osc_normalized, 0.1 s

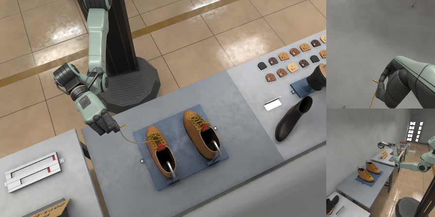R 797 -4 454, 60 43 -67, 70 13 71, 0, tips 22 48 129, 25 64 131, 8 54 76, -14 51 68. Camera 1082 100 1236, -38 8 -92, 23 97 -2

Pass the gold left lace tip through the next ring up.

[0.000, 0.014, -0.138, -0.027, -0.003, -0.020, 1.00, 0.000, 0.000, 0.000, 0.000, 0.000, 0.000, 0.000, 0.000, 0.000, 0.000, 0.000, 0.000]
